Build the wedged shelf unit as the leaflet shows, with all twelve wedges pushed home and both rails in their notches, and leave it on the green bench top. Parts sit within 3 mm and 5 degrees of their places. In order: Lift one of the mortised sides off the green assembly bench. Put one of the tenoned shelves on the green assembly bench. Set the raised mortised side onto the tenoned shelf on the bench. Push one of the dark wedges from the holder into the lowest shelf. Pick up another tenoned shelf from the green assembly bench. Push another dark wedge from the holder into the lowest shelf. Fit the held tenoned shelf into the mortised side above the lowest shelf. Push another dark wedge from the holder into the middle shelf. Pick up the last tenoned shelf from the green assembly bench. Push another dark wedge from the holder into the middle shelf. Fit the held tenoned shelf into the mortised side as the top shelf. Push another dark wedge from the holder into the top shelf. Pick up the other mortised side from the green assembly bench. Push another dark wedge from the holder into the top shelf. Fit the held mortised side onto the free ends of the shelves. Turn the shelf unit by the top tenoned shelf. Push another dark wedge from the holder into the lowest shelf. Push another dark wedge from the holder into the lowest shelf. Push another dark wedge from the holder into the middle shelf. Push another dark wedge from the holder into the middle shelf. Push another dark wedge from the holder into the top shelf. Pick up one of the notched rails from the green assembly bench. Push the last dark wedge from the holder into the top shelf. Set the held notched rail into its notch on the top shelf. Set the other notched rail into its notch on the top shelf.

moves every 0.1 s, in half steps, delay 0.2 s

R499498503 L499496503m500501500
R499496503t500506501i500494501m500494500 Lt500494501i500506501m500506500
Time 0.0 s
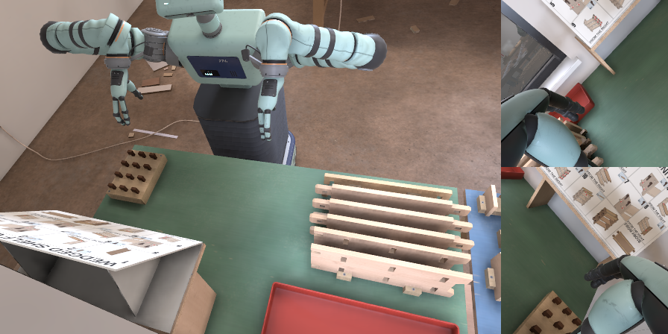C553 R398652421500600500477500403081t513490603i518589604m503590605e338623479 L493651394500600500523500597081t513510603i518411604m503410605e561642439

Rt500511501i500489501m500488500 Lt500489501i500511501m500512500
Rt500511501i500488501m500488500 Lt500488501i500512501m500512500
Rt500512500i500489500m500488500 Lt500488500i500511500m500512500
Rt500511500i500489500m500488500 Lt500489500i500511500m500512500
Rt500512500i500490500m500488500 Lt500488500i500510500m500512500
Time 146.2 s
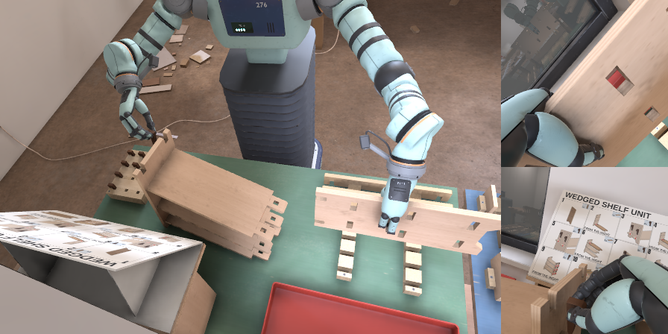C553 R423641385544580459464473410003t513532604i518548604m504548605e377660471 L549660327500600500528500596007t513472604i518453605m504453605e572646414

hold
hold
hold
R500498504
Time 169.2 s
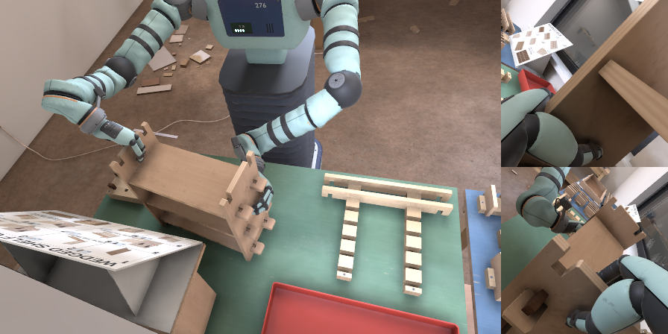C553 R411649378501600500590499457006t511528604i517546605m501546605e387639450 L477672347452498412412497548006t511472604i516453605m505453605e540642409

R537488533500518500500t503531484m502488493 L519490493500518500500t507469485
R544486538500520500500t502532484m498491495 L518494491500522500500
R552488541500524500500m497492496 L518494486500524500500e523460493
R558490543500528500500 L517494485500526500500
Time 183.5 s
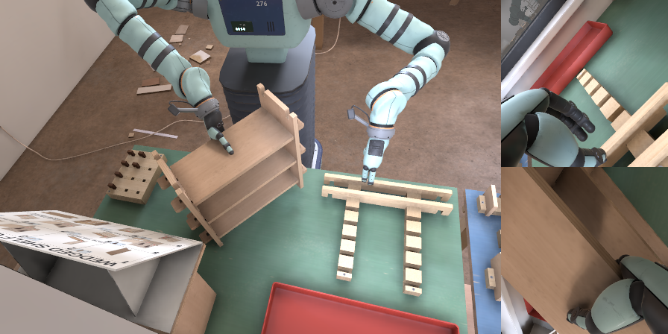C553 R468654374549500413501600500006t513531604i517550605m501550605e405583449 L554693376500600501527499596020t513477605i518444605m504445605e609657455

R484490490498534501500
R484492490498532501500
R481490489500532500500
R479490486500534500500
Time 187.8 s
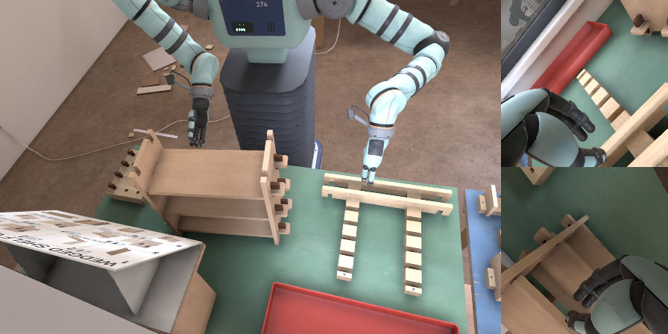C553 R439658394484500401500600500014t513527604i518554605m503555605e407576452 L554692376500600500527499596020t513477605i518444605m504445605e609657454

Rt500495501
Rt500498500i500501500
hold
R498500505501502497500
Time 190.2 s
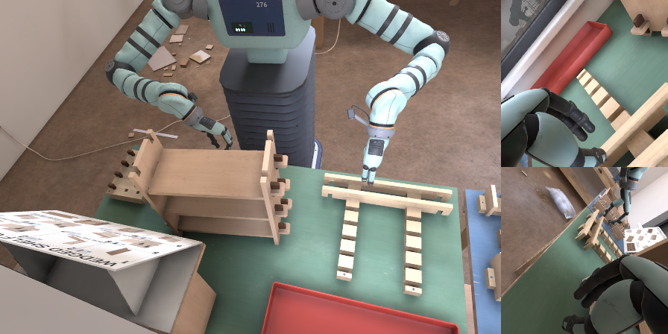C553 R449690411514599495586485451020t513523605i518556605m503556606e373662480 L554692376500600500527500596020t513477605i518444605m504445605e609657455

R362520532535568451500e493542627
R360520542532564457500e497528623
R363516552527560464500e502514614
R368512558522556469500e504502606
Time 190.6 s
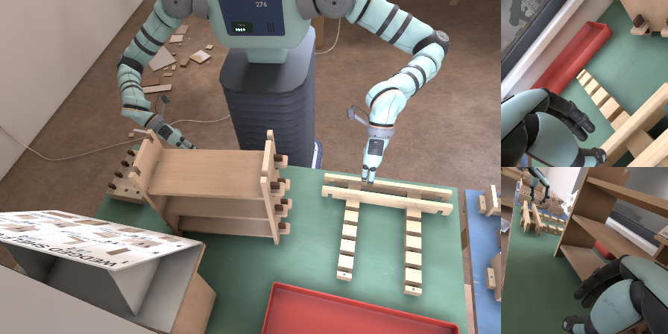C553 R422693416552585505541480411020t513523605i518556605m503556606e371671507 L554692377500600500527500596020t513477605i518444605m504445605e609657455

R377508563519550472500e506494596
R390502565516544478500e507490584
R405498560513538482500e507486571
R423496552511532486500e507484557
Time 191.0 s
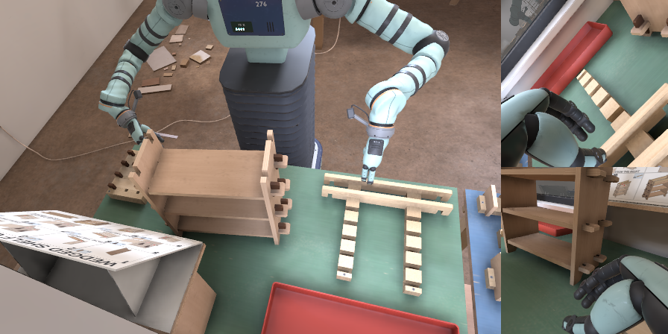C553 R394695428570571492498491400020t513523605i518556605m503556606e371671529 L554692377500600500527500596020t513477605i518444605m504445605e609658454

R439494544508524489500e505486545
R456494533505516493500
R475496522503510496500
R489496510
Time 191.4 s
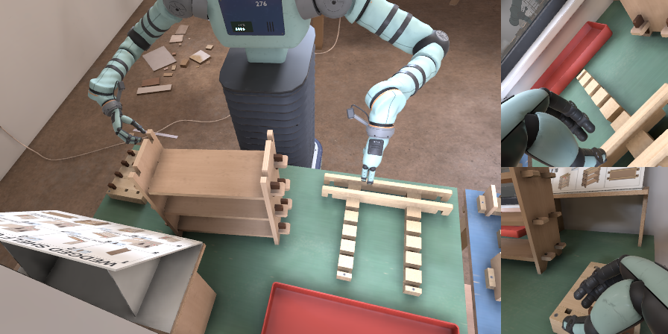C553 R378695438574564481476499403020t513523605i518556605m503556606e372668539 L554692377500600500527499596020t513477605i518444605m504445605e609658454

hold
hold
hold
hold
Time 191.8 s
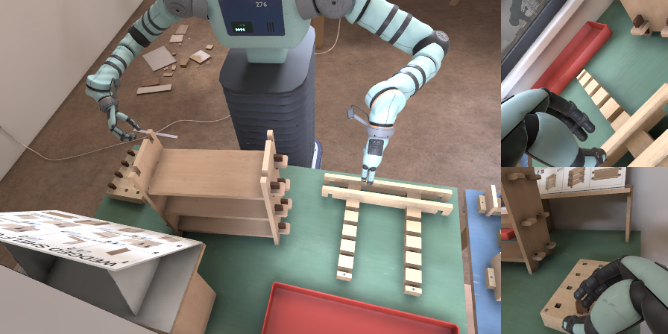C553 R376694440574564480473500404020t513523605i518556605m503556606e373667540 L554692377500600500527500596020t513477605i518444605m504445605e609658454

hold
R503496501
R504496500
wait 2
R501508484
R500520464
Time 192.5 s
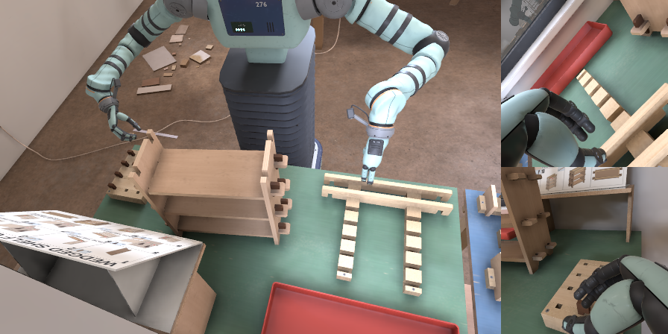C553 R376694439574564480473500404020t513523605i518556605m503556606e373667540 L554692377500600500527499596020t513477605i518444605m504445605e609658454

R501526454501502502500
R502528456
R503530467
R503532479t500503500i500498500m500497500
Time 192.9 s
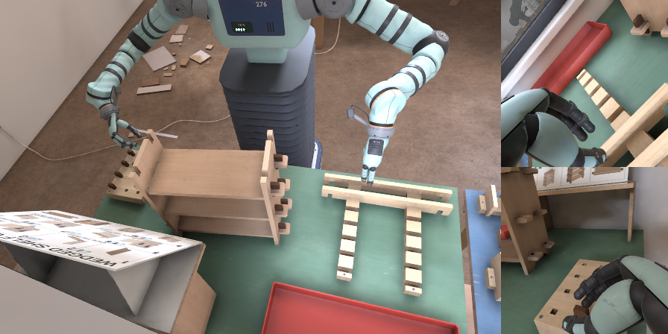C553 R377699431574564480473500404020t513523605i518556605m503556606e372671531 L554692376500600500527499596020t513477605i518444605m504445605e609658454

R502530490t500505500i500495500m500494500
R499526498t500505500
R501516502t500505500i500495500m500494500
R501504502t500505500i500495500
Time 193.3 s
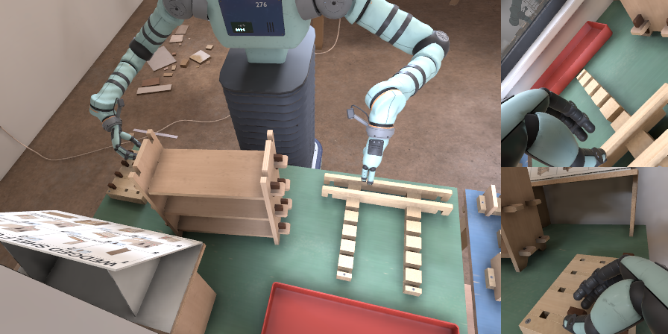C553 R377707427574564479473500404014t513526605i518553605m503552606e374675527 L554692377500600500527500596020t513477605i518444605m504445605e609658454

Rt501507498i500495499m500497499
Rt501515494i499491496m500495497
hold
hold
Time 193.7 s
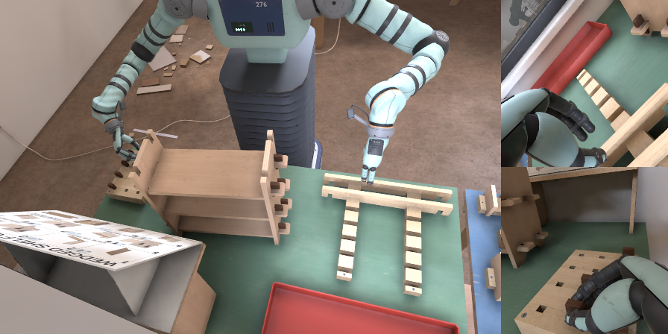C553 R377708427574564479473500404005t513530604i518548605m503548606e375675527 L554692377500600500527500596020t513477605i518444605m504445605e609658454

R499476503t502515495i500492497m500495498
R498456501t502516493i500491496m501494497
R499448489497498499500t502517493
R500446473t502518492i499489495m501493496
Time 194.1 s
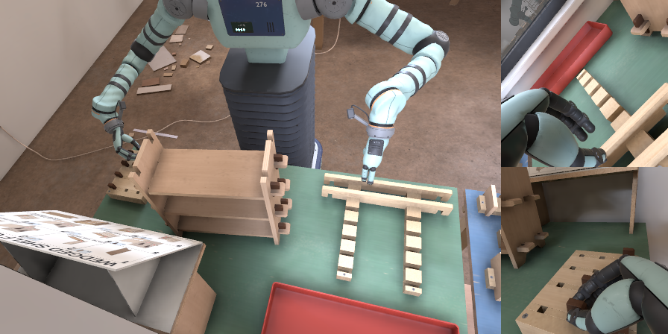C553 R377705427574564479473500404004t513531604i517548604m503548605e373673528 L554692376500600500527499596020t513477605i518444605m504445605e609658454

R504448442495496498500t501515494i499490496m500494497
R508454410492494497500t501516494i500489496
R515460393492494497500t501518492i500488495m500493497
R523464387490496498500t502520491i500486494m500492497
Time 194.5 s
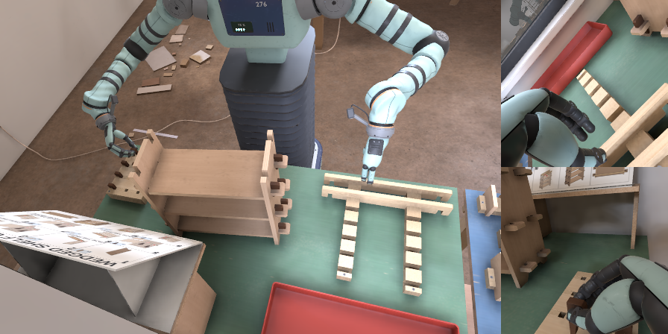C553 R377694417575563479475498403004t513532604i517548604m504548605e370671516 L554692377500600500527500596020t513477605i518444605m504445605e609658454

R532470387488498499500t502522489i499485493m500491496
R540476390488498499500t502523489
R551484393486496498500t502522490
R562494397484496499500t502521491m501492496
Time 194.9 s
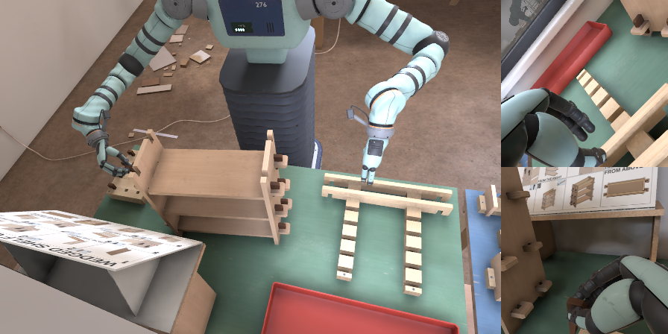C553 R383688392577560478479491403003t513532603i516548604m503547605e373671492 L554692376500600500527499596020t513477605i518444605m504445605e609657454

R574508408483498502500t501520491m501493496
R582522423483500502500t501519491i502486494
R577532448485500501500t501518492i502487495m500494497
R566536471487500502500t500518492
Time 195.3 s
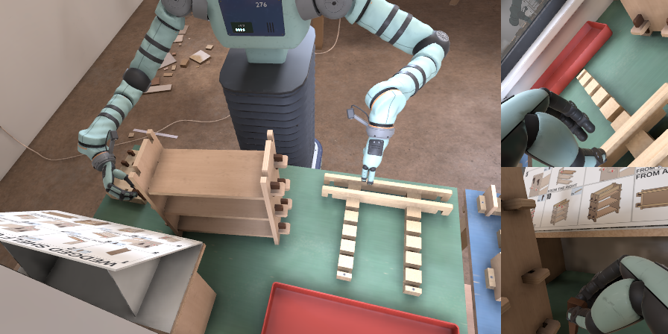C553 R397688371578556474482480404003t513532604i515548604m504547605e385673474 L554693376500600500527499596020t513477605i518444605m504445605e609657454

R547530487492500502500i499488495
R528520497t499512496i499492497m500495498
R513510500t500511496i500493497
R507504501m501496498
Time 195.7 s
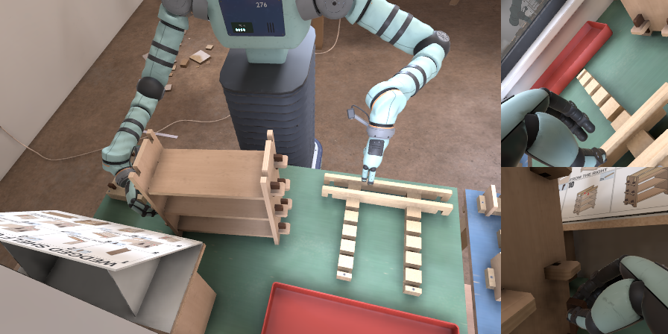C553 R410695364578555470483473405003t513532604i517548605m503547605e393677471 L554692376500600500527500596020t513477605i518444605m504445605e609657455

Rt500511496
hold
Rt501514495i499492497m500494497
Rt501515494i499491497
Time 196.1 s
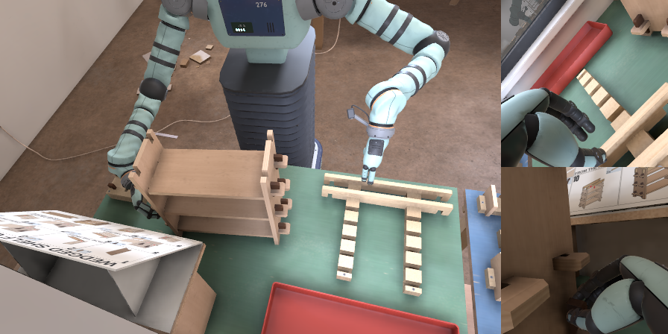C553 R412697364578555470483473405004t512531604i518548604m504548605e394677470 L554692376500600500527499596020t513477605i518444605m504445605e609657455

Rt501516494m500493497
Ri500490496
hold
R497496504t501515494
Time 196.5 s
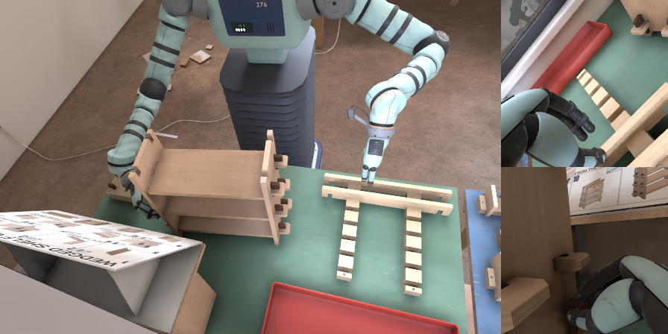C553 R411697364578555470483473405004t512531604i517548605m503548605e394677470 L554692376500600500527499596020t513477605i518444605m504445605e609657455

Rt501514495i499492497
hold
Rm501494497
Rt501513495
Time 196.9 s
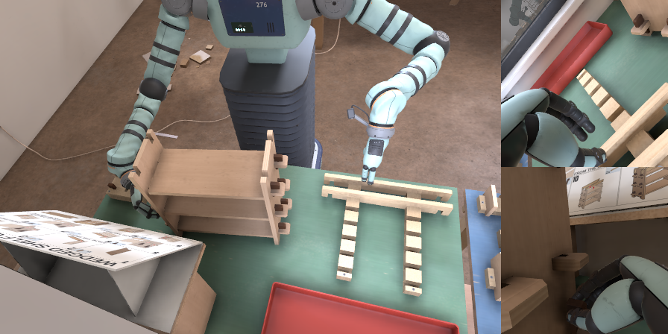C553 R411697364578555470483473405004t512531604i518548605m503548605e394677471 L554692376500600500527499596020t513477605i518444605m504445605e609657455

R504500503497502499500
R508504503496506500500
R508504503496506502500
R504504503
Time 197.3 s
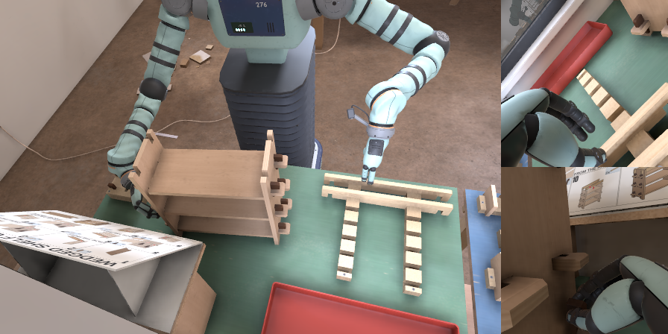C553 R412697364578554468482472406004t512531604i518548605m504548605e395678472 L554692376500600500527499596020t513477605i518444605m504445605e609657455

R501502502
R499502503
R500500504505500497500
R500498504516498496500
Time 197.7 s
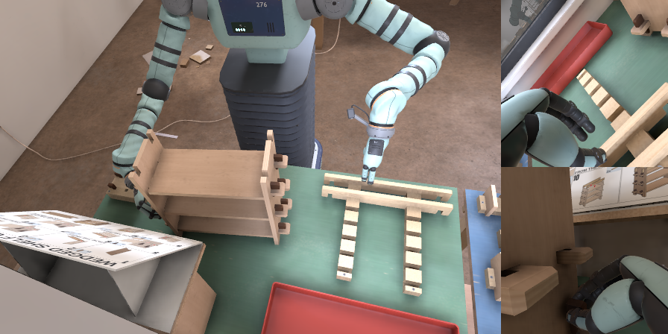C553 R412698364577555466480471407004t512531604i518548605m504548605e395679472 L554692376500600500527499596020t513477605i518444605m504445605e609657455

R499496503525498496500
R498496501529498496500
R500498500527496495500
R499500498521498496500t502514495
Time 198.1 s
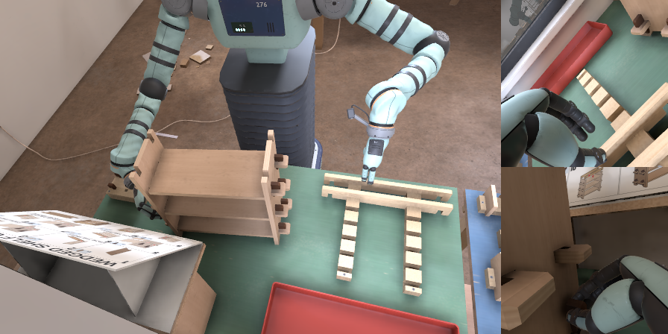C553 R413699364579556475480484403004t512531604i518547605m504548605e392675470 L554692376500600500527500596020t513477605i518444605m504445605e609657455

R497500495513500498500t503516494m499492497
R498500492t503519492i499491496m500491496
R499500494t504521491i499489496m500491496
Ri500489495
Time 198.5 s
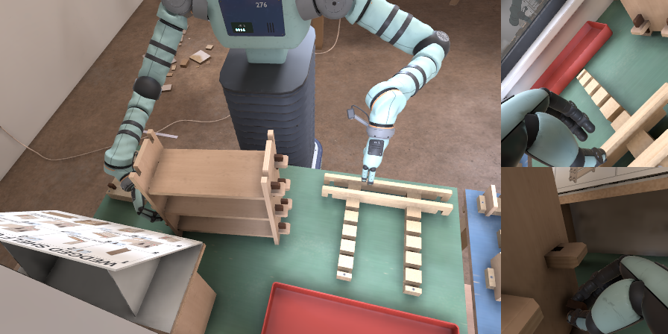C553 R412699363580557483481498402004t512531604i518547604m503548605e392671465 L554693376500600500527499596020t513477605i518444605m504445605e609657455

Rt503515494i500493497m500494497
Rt502513495
Ri499494497
R501502502501498502500
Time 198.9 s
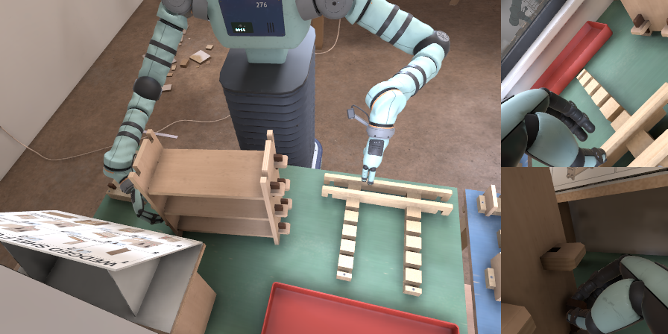C553 R412700362580558483481498402004t513531604i518547605m503548605e392671465 L554692376500600500527499596020t513477605i518444605m504445605e609657455

R503514501503498505500
R503522501502500508500t502515494i500491497
R503524501502500508500t502516494
R504524500502498508500i499490496m500493497
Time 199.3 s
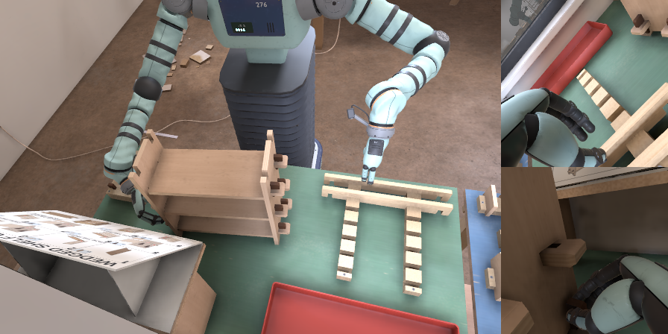C553 R413702362579560485482498402004t513531604i518548604m503548605e393671464 L554692376500600500527499596020t513477605i518444605m504445605e609657455

R503522501502498508500t501519492i499489495m500492496
R501522502t500510497i499495498m500497499
R501520502502500504500t500501500i501500500m500501501
R502518504t500499500i501502501m500502502
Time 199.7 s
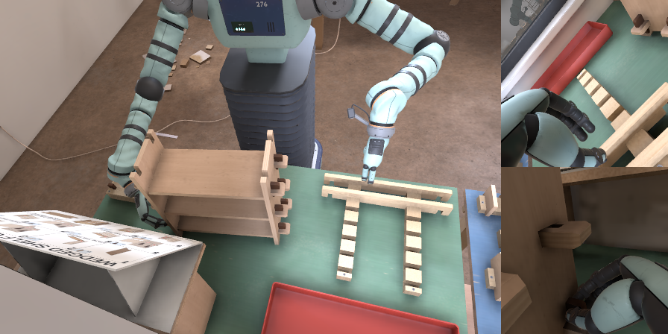C553 R413705361576564485483497401003t514531604i518547604m504547604e395670462 L555692377500600500527500596020t513477605i518444605m504445605e609657454

R501514502i501503500m499503501
R502512504t500500499i500504500m499505501
R502508504t500499499i500505501m499506502
R498504505t499496500i500509502m499511503
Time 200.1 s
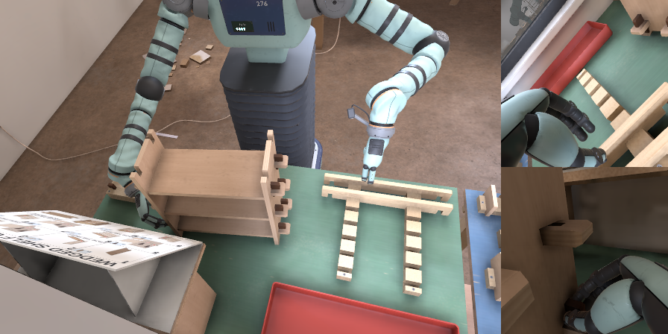C553 R413706361575564485483497402006t514527605i518547603m504546603e395670462 L554693377500600500527500596020t513477605i518444605m504445605e609658454

R496500505t499495500i500511502m499512503
R496498502t499497500i500511502m499513504
Ri500505501m499512504
Ri500499500m499510503
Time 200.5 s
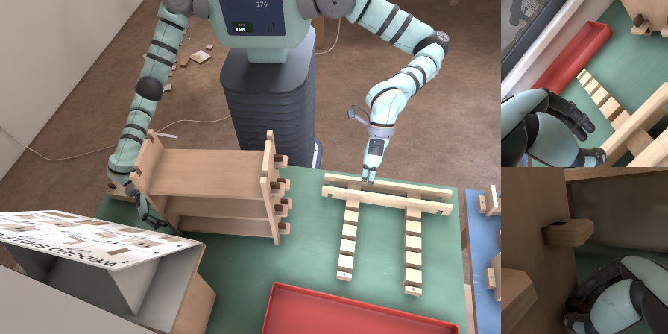C553 R413705362575565486483498401018t513524604i518556605m504552603e394670463 L554692377500600500527500596020t513477605i518444605m504445605e609658454

Ri500497499m498509503
Rm498509503
R491488505i500498500m500500501
R475470508m501494499
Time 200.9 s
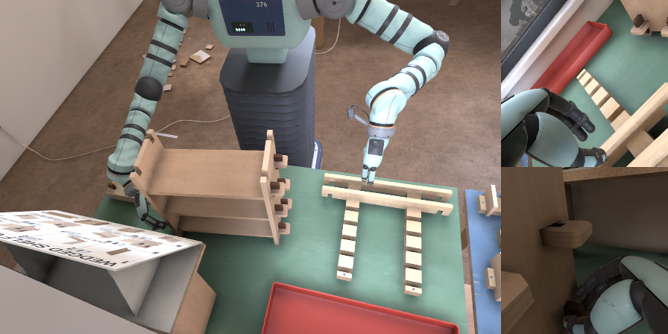C553 R413706362575565486483498401023t513523604i518557605m503561606e394670463 L554692377500600500527500596020t513477605i518444605m504445605e609658454

R461458529502500499500m501493498
R452454560
R448460587504502500500
R444468607504502500500
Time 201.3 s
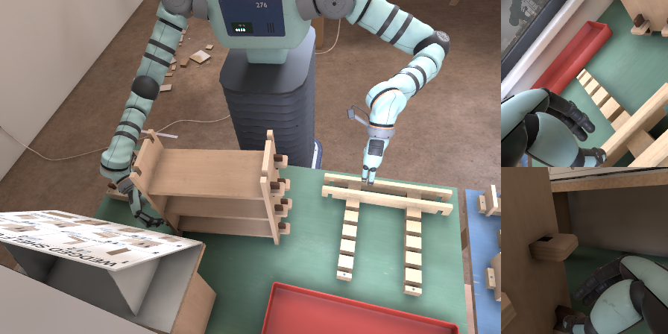C553 R407700366575565486483499401020t513523604i518555605m503557605e386670470 L554693376500600500527499596020t513477605i518444605m504445605e609657455

R443476617504502498500
R441482618504502498500
R438492617504504498500
R435504614501506497500
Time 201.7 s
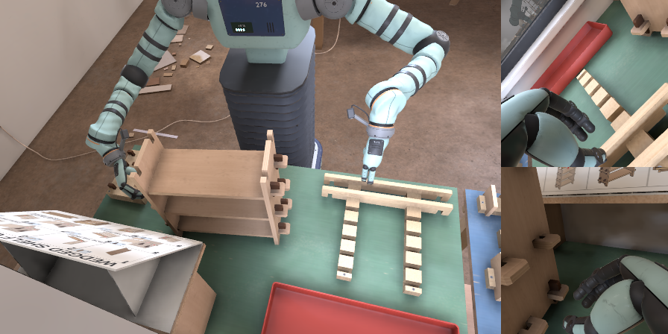C553 R394694388574566486480501402020t513523604i518555605m503556605e373671493 L554692377500600500527500596020t513477605i518444605m504445605e609657455

R434514608499506498500
R437522602498506496500
R450522584496504497500
R466516557496504497500
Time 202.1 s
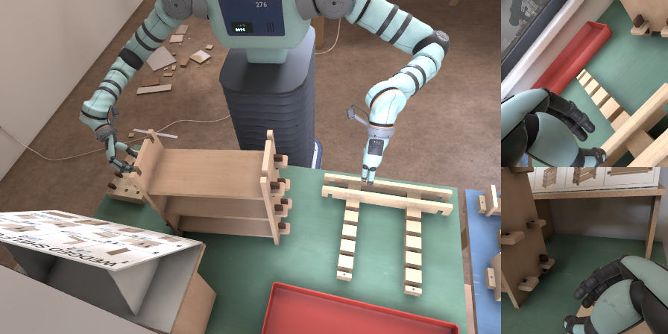C553 R380695412573566482475501403020t513523604i518555605m503556605e369670516 L554692377500600500527500596020t513477605i518444605m504445605e609657454

R481510534
R493504517
hold
R499498503
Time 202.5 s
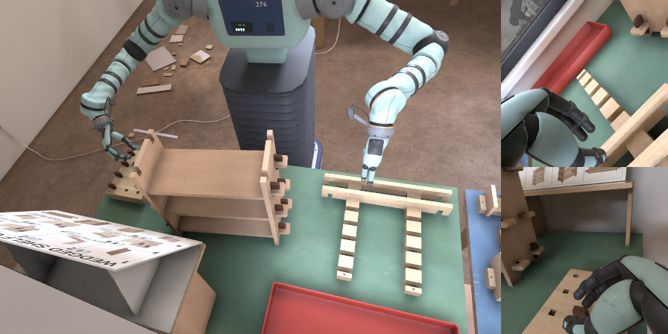C553 R373699423574564479472500404020t513523604i518555605m503556605e370670524 L554692377500600500527500596020t513477605i518444605m504445605e609658454

hold
hold
hold
hold
